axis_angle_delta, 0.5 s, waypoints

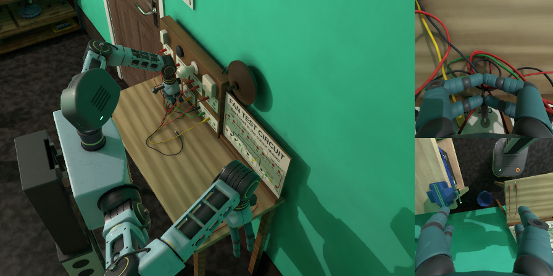R 315 -354 436, 0 0 -100, 0 100 0, 112, tips 19 -66 131, 19 66 131, -19 66 131, -19 -66 131. L 447 503 42, 7 1 -100, -12 99 0, 0, tips 19 4 110, 19 -7 110, -19 -9 108, -19 9 108. Base. Camera 52 -763 1382, 26 58 -77, 92 -39 2

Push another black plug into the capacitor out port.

right position: -0.1 0.0 0.0
left position: 2.2 0.4 0.5; rotation: 0.19 -0.98 -0.09 6.6; gripper: 0.1; thumb: 0.0 -0.5 -0.4; index: 0.0 0.7 -0.5; middle: 0.0 0.3 -0.1; ring: 0.0 -0.3 -0.1
base: 0.0 0.0 0.0
